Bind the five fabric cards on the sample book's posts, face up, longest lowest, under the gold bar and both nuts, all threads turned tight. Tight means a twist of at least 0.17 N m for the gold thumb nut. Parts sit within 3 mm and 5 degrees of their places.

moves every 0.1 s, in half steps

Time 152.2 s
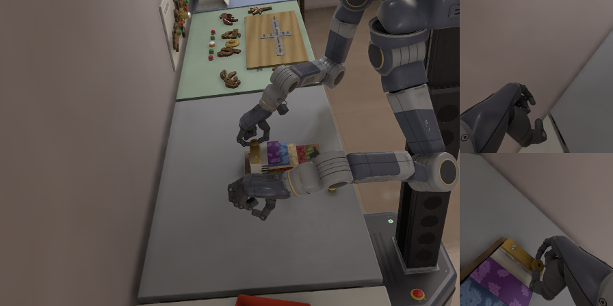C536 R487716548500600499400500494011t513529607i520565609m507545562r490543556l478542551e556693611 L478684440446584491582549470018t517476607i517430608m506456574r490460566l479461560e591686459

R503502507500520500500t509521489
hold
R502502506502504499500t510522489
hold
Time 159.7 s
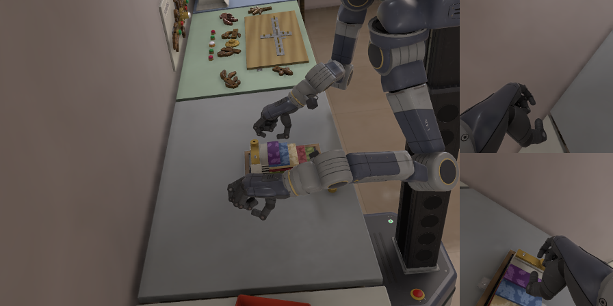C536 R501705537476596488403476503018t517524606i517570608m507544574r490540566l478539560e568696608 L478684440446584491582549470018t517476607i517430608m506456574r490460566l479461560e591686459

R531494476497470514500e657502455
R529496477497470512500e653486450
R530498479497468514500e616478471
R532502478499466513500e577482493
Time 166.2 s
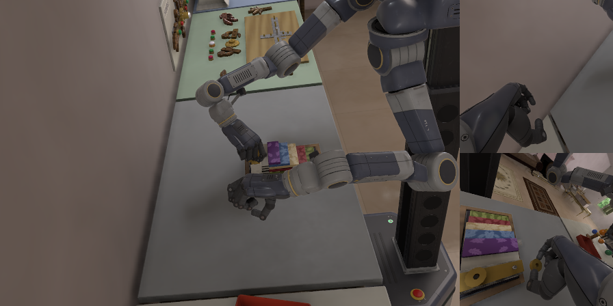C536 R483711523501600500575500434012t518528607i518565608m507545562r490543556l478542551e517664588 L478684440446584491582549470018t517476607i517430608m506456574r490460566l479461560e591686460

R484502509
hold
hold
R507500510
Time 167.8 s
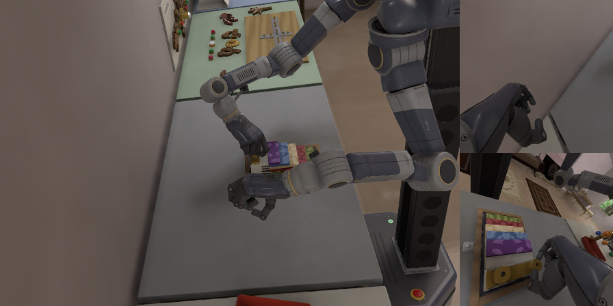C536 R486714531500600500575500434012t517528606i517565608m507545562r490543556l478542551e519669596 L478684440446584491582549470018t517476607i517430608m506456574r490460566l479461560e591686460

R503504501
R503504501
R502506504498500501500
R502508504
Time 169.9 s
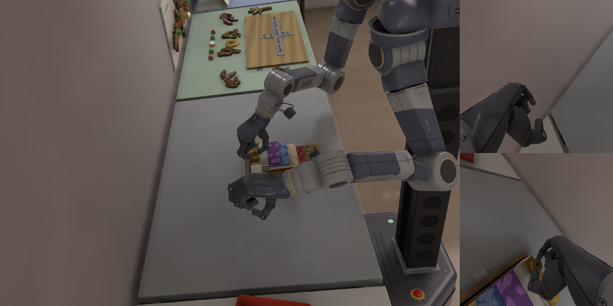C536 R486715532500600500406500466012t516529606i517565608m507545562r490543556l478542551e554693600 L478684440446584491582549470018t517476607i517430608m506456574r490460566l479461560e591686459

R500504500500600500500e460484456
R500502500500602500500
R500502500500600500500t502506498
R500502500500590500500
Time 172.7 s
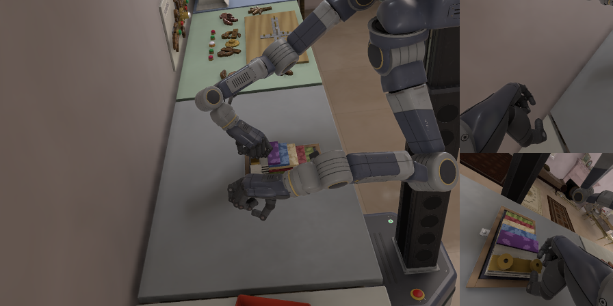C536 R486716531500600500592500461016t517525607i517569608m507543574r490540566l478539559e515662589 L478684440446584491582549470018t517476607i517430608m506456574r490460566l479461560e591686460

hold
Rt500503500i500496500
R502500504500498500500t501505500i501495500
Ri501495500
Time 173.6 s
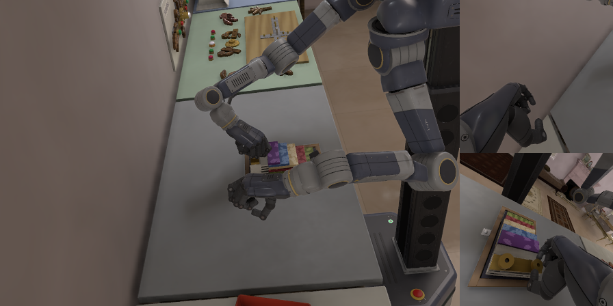C536 R486716532500600500592500461012t517528606i518565608m507544571r490540563l479539557e515662589 L478684440446584491582549470018t517476607i517430608m506456574r490460566l479461560e591686460

R502500504500560500500t501504499i501494498m500500497r500500497l501501498
R502500504498586501500t501503499i501495498m500500497l501501498
R502500504500602500500m500500497r500500497l500500498e564572569
R502500504500610500500t501504499i501494498m500500497l500500498
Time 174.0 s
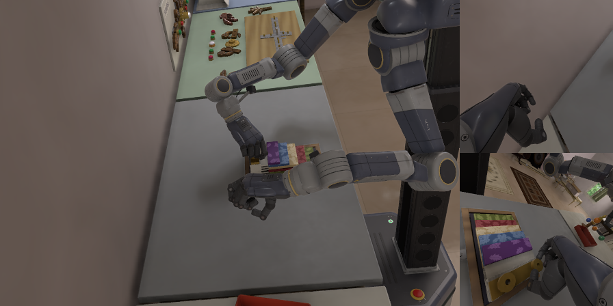C536 R486716532500600500554500416012t517528606i518566608m507544568r490540560l479540555e525675602 L478684440446584491582549470018t517476607i517430608m506456574r490460566l479461560e591686460

R503500501500610500500m500500497r500501497l500500498
R503500501500610500500t500505498i501493497m500500497l500501498
R503500501500610500500t500506498i501492497r500501498
R503500501500610500500t500507497i501491496m500501498r500501498l500501499
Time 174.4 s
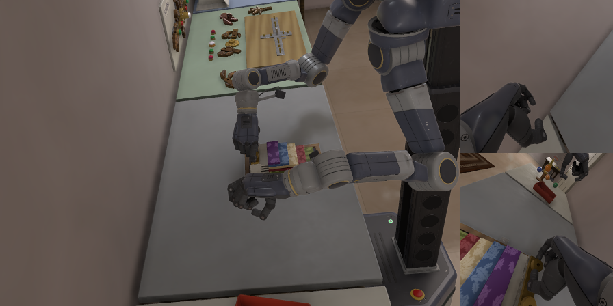C536 R486716532500600500474500403012t517528606i518565608m507544564r490541558l478541552e544689607 L478684440446584491582549470018t517476607i517430608m506456574r490460566l479461560e591686460

R503500501500610500500l500501499
R503500501500608500500m500501499r500501499
R503500501500606500500t501507497r499502499
R503500501500606500500
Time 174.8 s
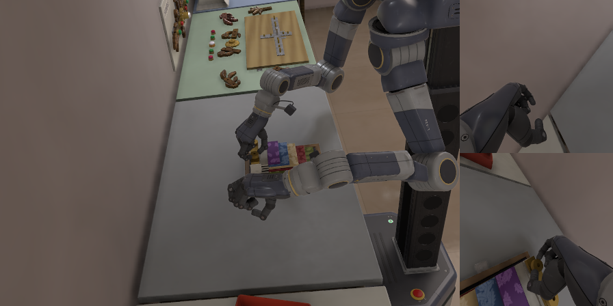C536 R486716532501600500412500453012t517528606i517565608m507545563r490542556l478541551e554693602 L478684440446584491582549470018t517476607i517430608m506456574r490460566l479461560e591686460

R503500501500608500500
R500500500503610501500
R500500500502610499500
R503500501500600500500
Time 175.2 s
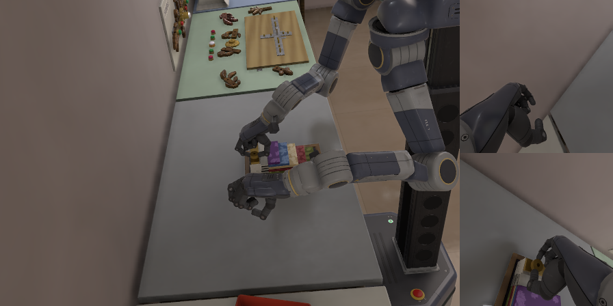C536 R486716532500600500403500522012t517528606i517565608m507545563r489543556l478542551e546689590 L478684440446584491582549470018t517476607i517430608m506456574r490460566l479461560e591686460

R503500501500584500500t500506498i501493497
R503500501502554499500t500503499i500497499
R503498501t500499500i500501500
R503498501500478500500t500498500i500502500e499504518
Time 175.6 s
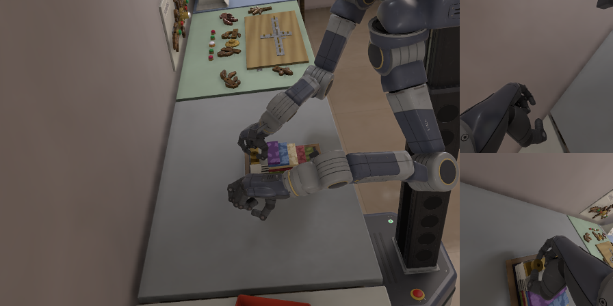C536 R486716532499600500427500568012t517528606i517565608m507545563r489543556l478542551e542685580 L478684440446584491582549470018t517476607i517430608m506456574r490460566l479461560e591686460

R503500501500442500500t500496501i500503500
R503500503499414498500t500497500
R503500503499398498500t500499500m500500502r500499501l500499501
R503498501500392500500m500499505l500499504
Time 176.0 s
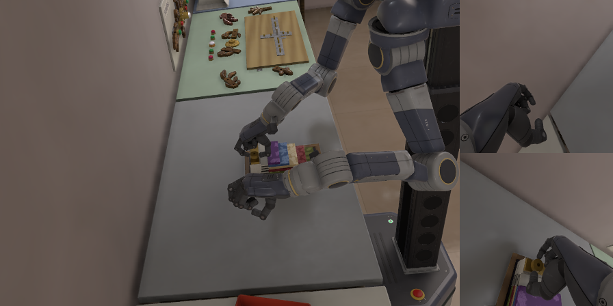C536 R486716532501600500401501516017t517524607i517569608m507545563r489543556l478541551e548690593 L478684440446584491582549470018t517476607i517430608m506456574r490460566l479461560e591686460

R503498501501390502500m500500506r500498506l500499503
R501498502499392503500m500500506r500499504l501499505
R501500502498394501500m500500506r500498507l501499504
R501500502498392501500l501499504e472490531
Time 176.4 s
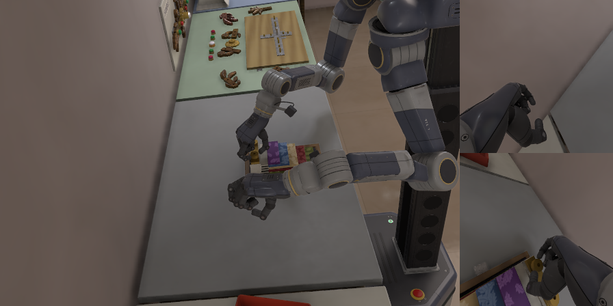C536 R486716532500600500415500447017t517525607i517569608m507544570r490541561l478540556e554693603 L478684440446584491582549470018t517476607i517430608m506456574r490460566l479461560e591686460

R501498502500390500500m500499503r500499504
R502498504500390500500
R502500504499390498500
R501500502499390498500
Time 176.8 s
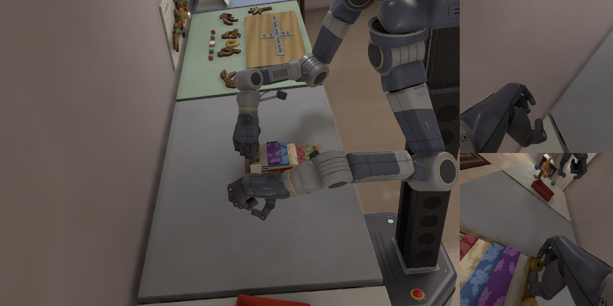C536 R486716532499600500481500402016t517525607i517569608m507543574r490540565l478539559e540686607 L478684440446584491582549470018t517476607i517430608m506456574r490460566l479461560e591686460

R503498501499390498500
R503496501500390500500
R501496502500390500500
R501498502500400500500
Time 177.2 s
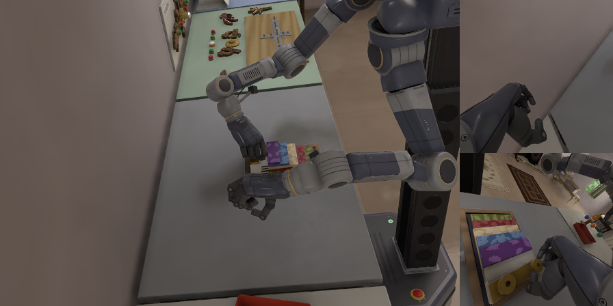C536 R486716532500600500567501426016t517525607i517569608m507543574r490540566l478539559e521671599 L478684440446584491582549470018t517476607i517430608m506456574r490460566l479461560e591686460

R503498501498414501500
R503498503498444501500
R502496504500478500500
R502498504
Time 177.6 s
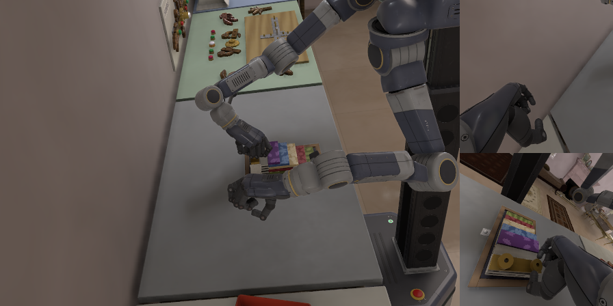C536 R486716532500600500592500461016t517525607i517569608m507543574r490540566l478539559e515662590 L478684440446584491582549470018t517476607i517430608m506456574r490460566l479461560e591686460

R503500501500500500500
R503500501
Rt500502500i500498500
R502498504t500505500i500495500
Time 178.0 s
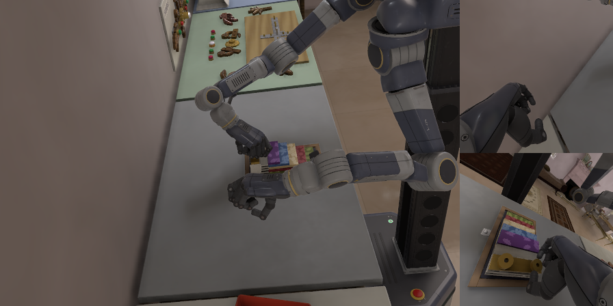C536 R486716532500600500592500461016t517525607i517569608m507543574r490540566l478539559e515662589 L478684440446584491582549470018t517476607i517430608m506456574r490460566l479461560e591686460

R502500506500498500500i500495500
Ri501495500
Rt500500499i500497498
Rt501504498i501495497m500500497r500501498l501500498
R502500504500502500500t501507497i501493496r500500497
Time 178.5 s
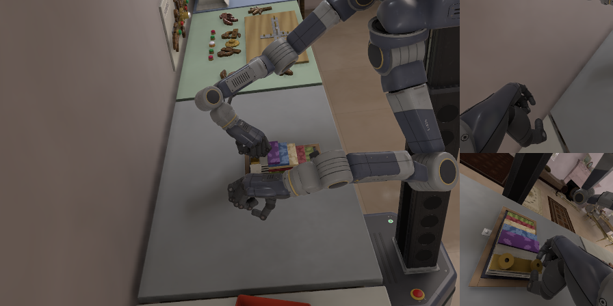C536 R486716532500600500593500462012t517527607i517565608m507543574r490540566l478539559e515662589 L478684440446584491582549470018t517476607i517430608m506456574r490460566l479461560e591686460

R502500504500526500500m500500497l501500497
R502500504500556500500t501508497i501492497m500500497r500500497
R502500504500582500500m500500497r500500497l501500498
R502500504500600500500m500500497l501501498e557570569
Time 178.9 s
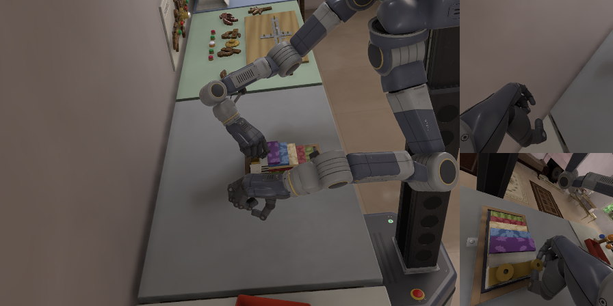C536 R486716532500600500572500431011t517528606i517565608m507543569r490540561l479539556e520670598 L478684440446584491582549470018t517476607i517430608m506456574r490460566l479461560e591686460

R502500504500608500500m500500497r500501497l500501498
R503500503500610500500
R503500503498612501500m500500497r500501497l500500498
R503500503498612501500
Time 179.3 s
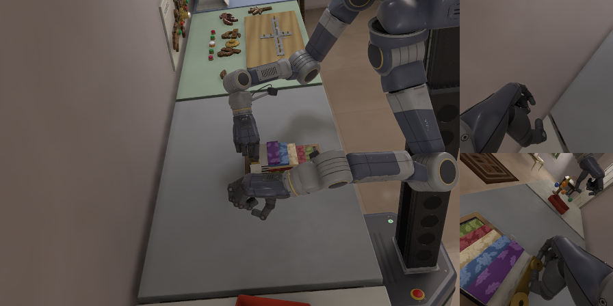C536 R486716532500600500499500400011t517528606i517565608m507543566r490541559l479540553e538685608 L478684440446584491582549470018t517476607i517430608m506456574r490460566l479461560e591686459

R502500504500612500500m500501498r500501498l500501498
R501500502500610500500
R501500502500608500500
R503500501501608502500m500501499r500501499l500501499
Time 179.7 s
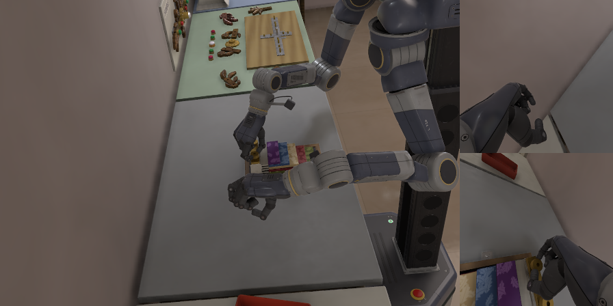C536 R486716532501600500426501433012t517528606i517565608m507544564r490542557l478541551e552693605 L478684440446584491582549470018t517476607i517430608m506456574r490460566l479461560e591686459

R503500501501608502500
R501500502500608500500
R501500502500610500500
R501500502501612502500
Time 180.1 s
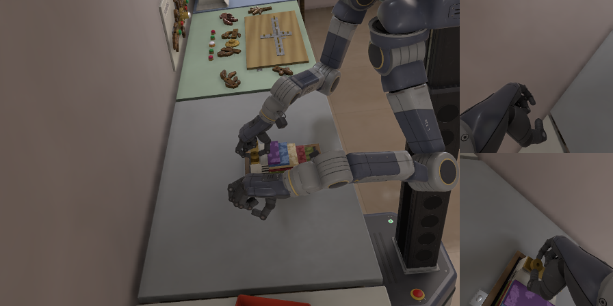C536 R486716532501600500400501498012t517528606i517565608m507545563r490542556l478542551e549691595 L478684440446584491582549470018t517476607i517430608m506456574r490460566l479461560e591686459

R501500502501602502500
R501500502500588500500r499501500e459464435
R503500501500560500500t501503499i501496499
R501498502500528500500t501500500i500500501r500499500
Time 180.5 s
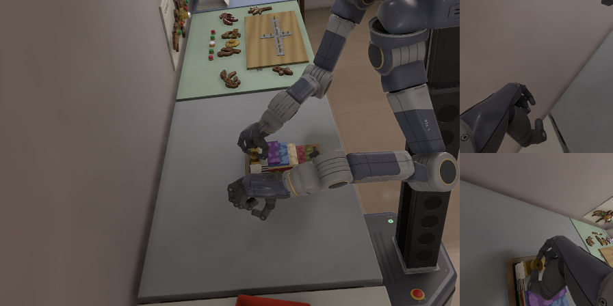C536 R486716532499600500425499566012t517528606i517565608m507545563r490543556l478542551e541685582 L478684440446584491582549470018t517476607i517430608m506456574r490460566l479461560e591686460

R501498502499486498500t500498500i500502500r501499500
R501500502500448500500t500497500i500503500
R503500503500418500500t500497500
R503500503500400500500
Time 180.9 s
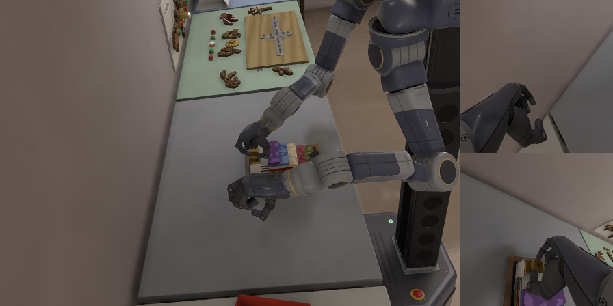C536 R486716532500600500408500539016t517525607i518568608m507545563r491542556l478542551e545688589 L478684440446584491582549470018t517476607i517430608m506456574r490460566l479461560e591686460

R503498501500392500500m500500501r500500501l500500501
R503498501500390500500m500499505r499500503l500498504
R503498501498392501500m500500506r499499503l500499503
R503500501498394501500m500500506r500499507l501498505e506502541
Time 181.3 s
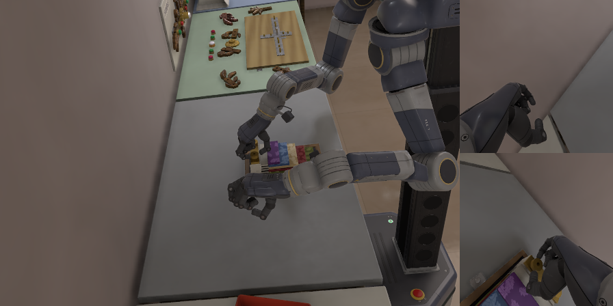C536 R486716532501600500409501460017t517525607i518568608m507544567r490542559l478540554e553693602 L478684440446584491582549470018t517476607i517430608m506456574r490460566l479461560e591686460

R501500502498394501500m500499505r500499505l500500503
R499498503500392500500i500501499m500499504r500499504l500500503
R501498502500390500500m499499503r500500502l500500502
R502500504499388498500r500500502
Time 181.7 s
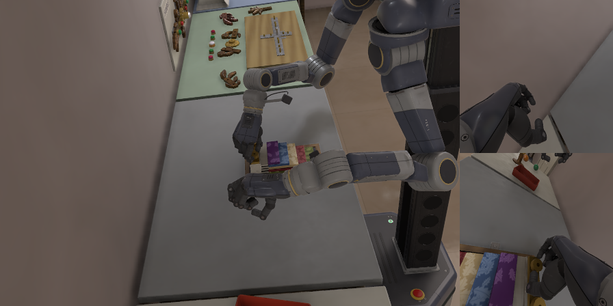C536 R486716532499600501466501406017t517525607i518569608m506544573r490540564l478540557e545689608 L478684440446584491582549470018t517476607i517430608m506456574r490460566l479461560e591686459

R502500504499388498500m500500501r500500502
R503498501499390498500m500500501l501500501
R503496501500390500500
R503496501500390500500
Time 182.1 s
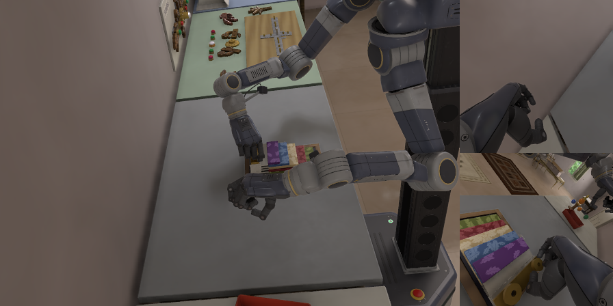C536 R486716532500600501538501407017t517524607i518569607m506543574r490540566l478540558e526676604 L478684440446584491582549470018t517476607i517430608m506456574r490460566l479461560e591686460

R503496501499396498500l500499501
R503496501499410498500
R503498501498438501500
R501498502498472501500
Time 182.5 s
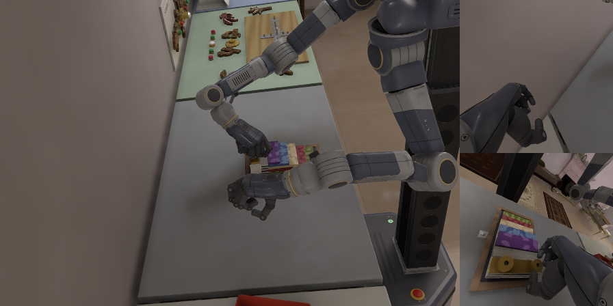C536 R486716532500600500591500458017t517524607i518569607m506543574r490540566l478539560e515663591 L478684440446584491582549470018t517476607i517430608m506456574r490460566l479461560e591686460

hold
hold
hold
R503500501
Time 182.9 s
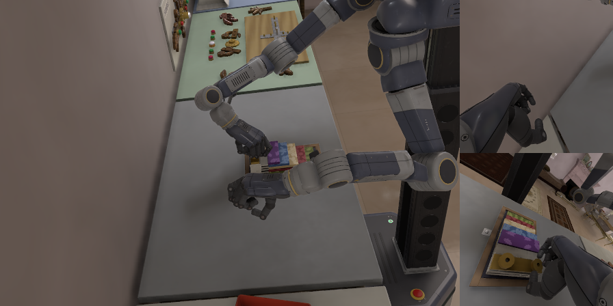C536 R486716532500600500592500461017t517524607i518569607m506543574r490540566l478539560e515662590 L478684440446584491582549470018t517476607i517430608m506456574r490460566l479461560e591686460

hold
R503500501
hold
R503500503
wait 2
R501498502500498500500t500505499i500496500
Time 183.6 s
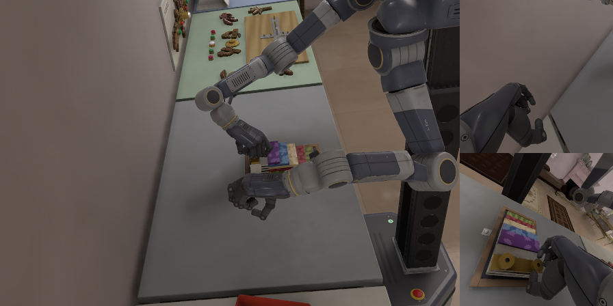C536 R486716532500600500592500461017t517524607i518569607m506543574r490540566l478539560e515662590 L478684440446584491582549470018t517476607i517430608m506456574r490460566l479461560e591686460

R502498504i500495500
Rt500505500
Rt500498500i499500500
R503500501t500501499i500497499m500500499r500500499l501500499
R503500501500506500500t500504498i501494498m500500497r500500497l501500497
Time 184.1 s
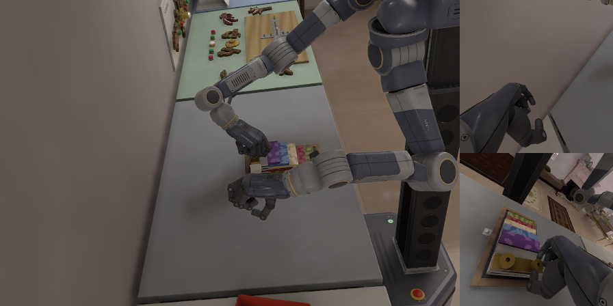C536 R486716532500600500592500462013t517527606i517566608m506543574r490540566l479539559e515662590 L478684440446584491582549470018t517476607i517430608m506456574r490460566l479461560e591686460

R503500501501534502500t500507498i501493497
R502500504501564502500m500500497r500500497l501500497
R502500504500588500500t501508498i501492497m500500497r500500497l501500497
R502500504500604500500m500500497r500500497e562570569
